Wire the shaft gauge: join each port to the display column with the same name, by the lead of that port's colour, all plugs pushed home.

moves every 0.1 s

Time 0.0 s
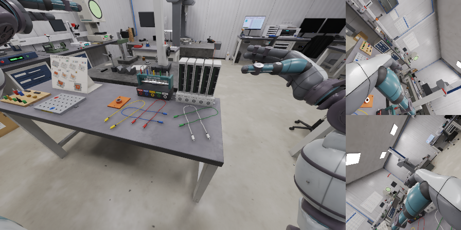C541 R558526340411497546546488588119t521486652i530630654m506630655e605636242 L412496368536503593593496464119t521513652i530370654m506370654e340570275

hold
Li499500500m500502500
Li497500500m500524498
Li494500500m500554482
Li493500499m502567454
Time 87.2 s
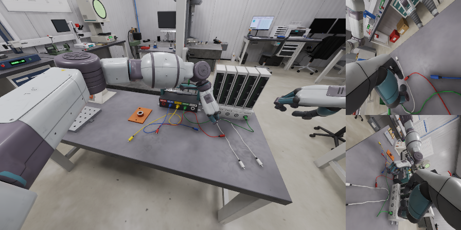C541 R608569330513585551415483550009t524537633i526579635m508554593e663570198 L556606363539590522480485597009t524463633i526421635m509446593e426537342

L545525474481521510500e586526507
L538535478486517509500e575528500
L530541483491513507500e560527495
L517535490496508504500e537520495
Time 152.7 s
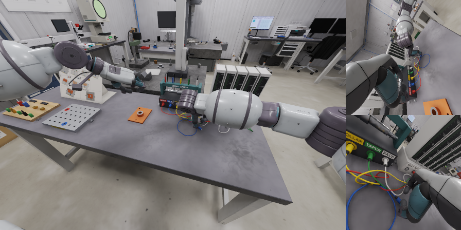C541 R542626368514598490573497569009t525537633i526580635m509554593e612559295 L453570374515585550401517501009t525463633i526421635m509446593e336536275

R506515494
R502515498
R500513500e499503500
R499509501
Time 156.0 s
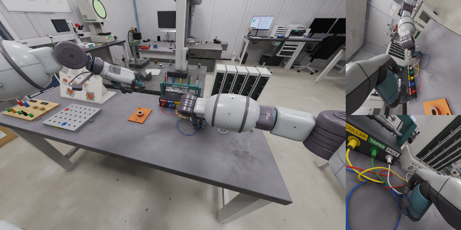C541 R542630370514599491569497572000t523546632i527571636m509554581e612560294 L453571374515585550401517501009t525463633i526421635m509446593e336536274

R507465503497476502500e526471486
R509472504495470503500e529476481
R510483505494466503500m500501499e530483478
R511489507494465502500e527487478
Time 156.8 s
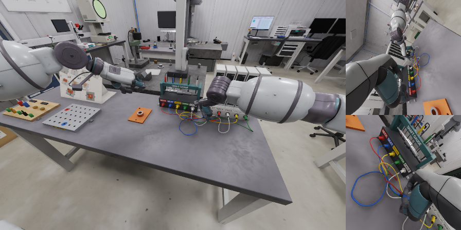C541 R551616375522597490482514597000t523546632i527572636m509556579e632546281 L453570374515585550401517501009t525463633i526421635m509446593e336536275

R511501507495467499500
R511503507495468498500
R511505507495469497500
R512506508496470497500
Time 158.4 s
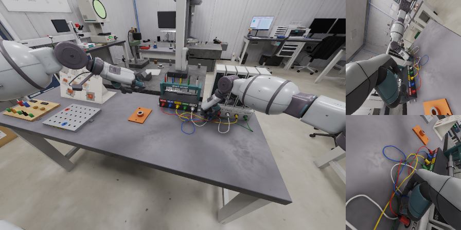C541 R564628392536593510409532524000t523546632i527572636m509556579e623553288 L453571374515585550401517501009t525463633i526421635m509446593e336536275

R502501505509502500500e509498493
R503501503506502500500
R502499503
hold
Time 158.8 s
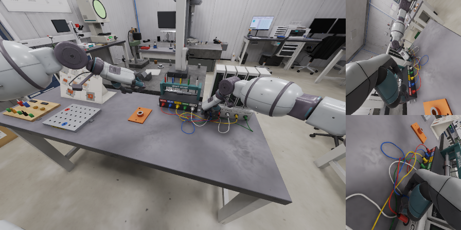C541 R565629394536592517409530529000t523546632i527572636m509556579e626553286 L453570374515585550401517501009t525463633i526421635m509446593e336536275

hold
hold
hold
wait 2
R501500501501500499500
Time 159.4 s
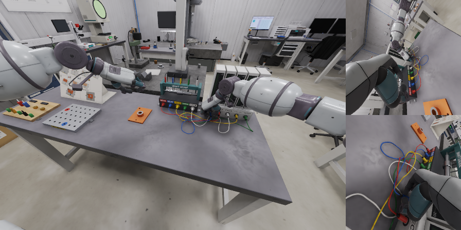C541 R565629394536592517409530529000t523546632i527572636m509556579e626553286 L453571374515585550401517501009t525463633i526421635m509446593e336536275

R502501501502499499500
R501500501
R501500501
R500499503
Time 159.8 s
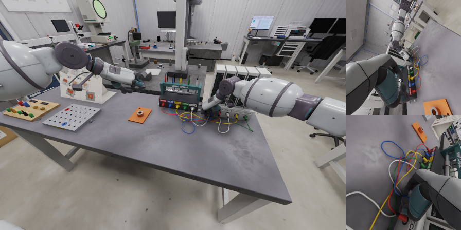C541 R566629395537591519409531529000t523546632i527572636m509556579e626553285 L453571374515585550401517501009t525463633i526421635m509446593e336536275

R500500504
R500499504
R501498503
R500497503
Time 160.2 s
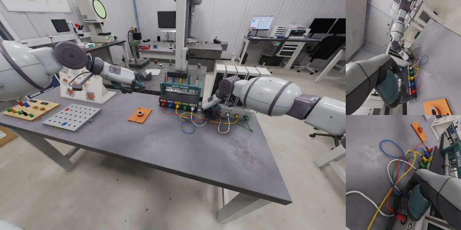C541 R566628396537591519409531529000t523546632i527572636m509556579e625553286 L453571374515585550401517501009t525463633i526421635m509446593e336536275

R500496504
R499497503
hold
hold
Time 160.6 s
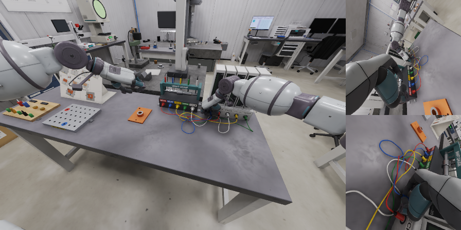C541 R566628397537591519409531529000t524545633i527571636m509556579e625553287 L453571374515585550401517501009t525463633i526421635m509446593e336536275

hold
hold
R499497501501500500500
R499496502503497500500
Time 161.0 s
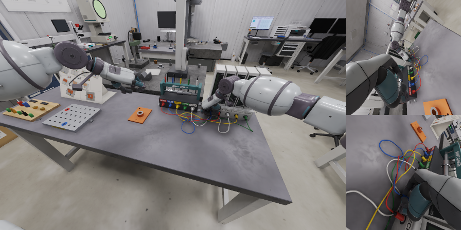C541 R566628397537591519409531529000t524545633i527571636m509556579e625553286 L453571374515585550401517501009t525463633i526421635m509446593e336536275

R499495502504494499500
R498494502505493499500
R498493502505494499500
R499493504504495499500
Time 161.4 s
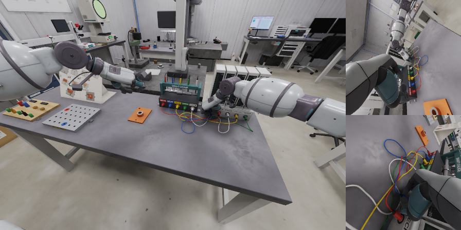C541 R566628397536589528407531522000t525545633i527572637m509556579e626553285 L453571374515585550401517501009t525463633i526421635m509446593e336536275

R499492506503495499500
R500492507
R501493508
R502495508
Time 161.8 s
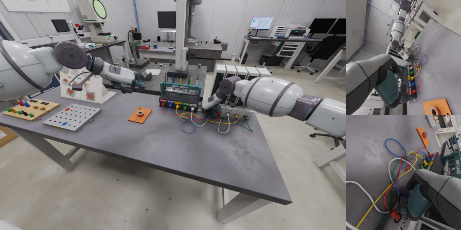C541 R566627399536589530407531519000t527545634i527572637m509556579e626554285 L453570374515585550401517501009t525463633i526421635m509446593e336536275

R503495508
hold
hold
hold
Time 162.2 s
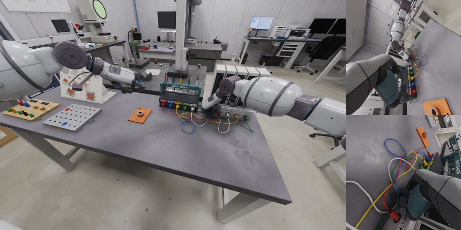C541 R566627399535589530407531519000t528545634i527572637m509556579e626554286 L453570374515585550401517501009t525463633i526421635m509446593e336536275

R502496504503498500500
R501496502505496499500
R501495502505495499500e505496496
R501495503504494499500
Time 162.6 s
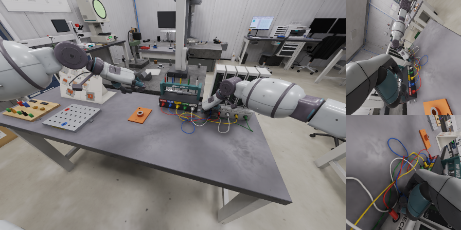C541 R565627399535587536406531515000t528545634i527572637m509556579e627554284 L453571374515585550401517501009t525463633i526421635m509446593e336536275

R502495505504495499500
R503494507504496500500
R504494509
R505495510
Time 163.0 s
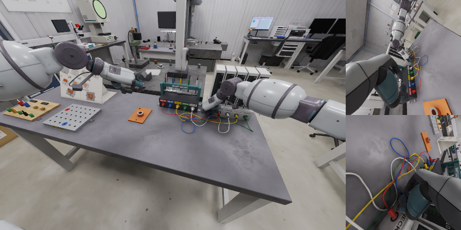C541 R565626400533585540406531511000t531545634i527572636m509556579e628554284 L453571374515585550401517501009t525463633i526421635m509446593e336536275

hold
hold
hold
R503497504t498514492i503486492
R501499500t499500500i500499500
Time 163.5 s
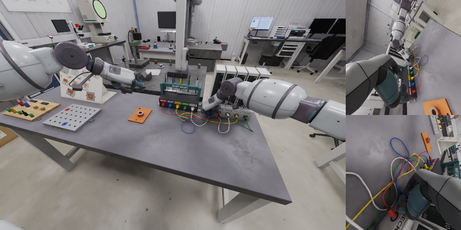C541 R565626400533585541406531511000t532545634i527572636m509556579e628554283 L453571374515585550401517501009t525463633i526421635m509446593e336536275

R501499499t500499500i500501500
Rt500499500
R502499500t500499500
R501498500t500498500i500500499
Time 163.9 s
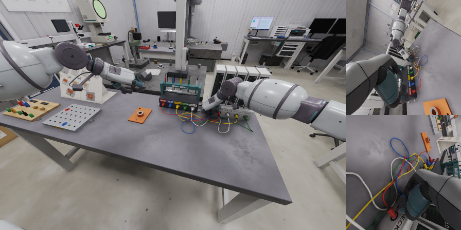C541 R566626400533585541406531512001t531544634i526574637m509556579e629554283 L453571374515585550401517501009t525463633i526421635m509446593e336536275

R500492502t500495500i500504499m500500501
R499483501t497493499i499507498m500499506
R498470486502500501500t495495499i499506499m500500507e513484490
R499459469504501502500t495497499i500502499m500500507e527479475
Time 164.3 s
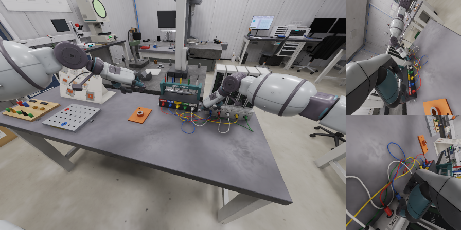C541 R565616396532584543405530512010t528538634i526581635m509555585e631550281 L453571373515585550402517501009t525463633i526421635m509446593e336536274

R507455457508501504500t496499500i500499500m500500507e539482458
R515458451511502505500m500499506e544487446
R522464449513502506500m500499505e545493437
R526467449513502507500t499500500m500500503e542497431
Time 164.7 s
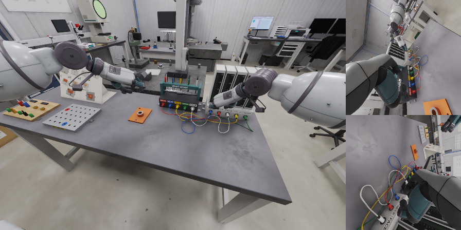C541 R570600379529579554404522519010t525537634i526579635m509554591e649545260 L453571374515585550402517501009t525463633i526421635m509446593e336536275

R529469449510503510500e538500426
R530469449506503514500e532499424
R532472449501502518500e525499425
R532472452498501520500
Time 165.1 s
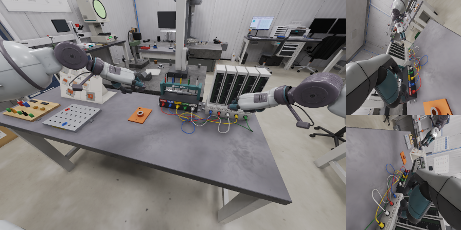C541 R584586354513578561403497525010t524537634i526579635m509554593e663544228 L453571374515585550402517501009t525463633i526421635m509446593e336537275

R527480460498500517500
R520489471499500512500
R511496485499500507500
R503499496
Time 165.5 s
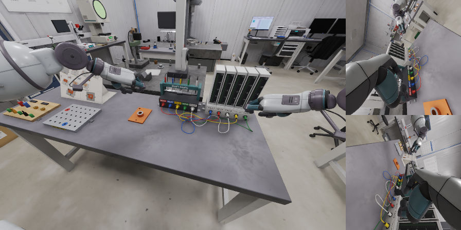C541 R590581344501580560405483525010t524537634i526579635m509554593e666545208 L453571374515585550402517501009t525463633i526421635m509446593e336536275

hold
hold
hold
hold
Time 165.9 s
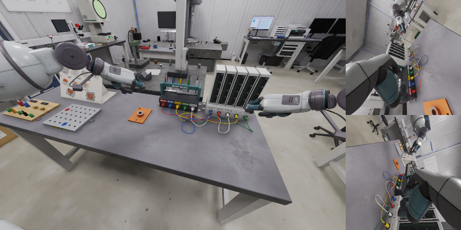C541 R590581344501580560405483525010t524537634i526579635m509554593e666545208 L453571374515585550401517501009t525463633i526421635m509446593e336536275

hold
hold
hold
hold
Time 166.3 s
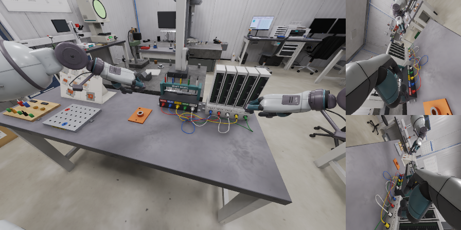C541 R590581344501580560405483525010t524537634i526579635m509554593e666545208 L453571374515585550401517501009t525463633i526421635m509446593e336536275

hold
hold
hold
hold
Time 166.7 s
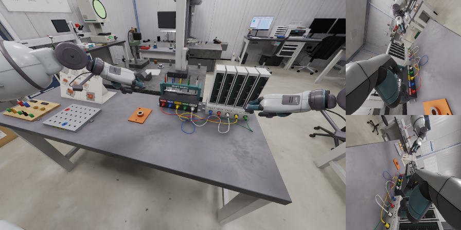C541 R590581344501580560405483525010t524537634i526579635m509554593e666545208 L453571374515585550401517501009t525463633i526421635m509446593e336536275

done
